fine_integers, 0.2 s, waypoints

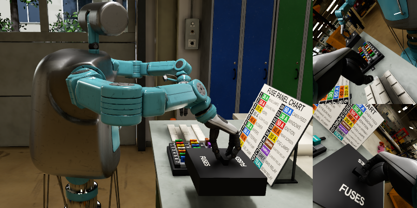R 481 -299 155, 0 0 -100, 100 1 0, 11, tips 15 34 124, 21 60 126, 4 61 125. L 424 233 147, 0 -9 -100, -1 100 -9, 35, tips 15 -22 124, 21 -71 125, 5 -72 125. Base. Camera 218 -1284 559, 6 97 -24, 100 -6 1
48066,-29874,15453,22097,22276,-20,1147,1475,3380,12444,2129,5958,12620,407,6096,12522,42447,23336,14743,-151,31381,-1358,3451,1489,-2211,12446,2137,-7138,12522,452,-7186,12502,0,0,0

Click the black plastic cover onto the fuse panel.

48110,-19136,15475,22232,22211,2,0,1618,4540,12119,2054,4958,12298,416,5861,12427,42436,23292,14753,-116,31380,-1420,3394,1495,-2241,12451,2141,-7143,12520,457,-7105,12562,-3,22,-3
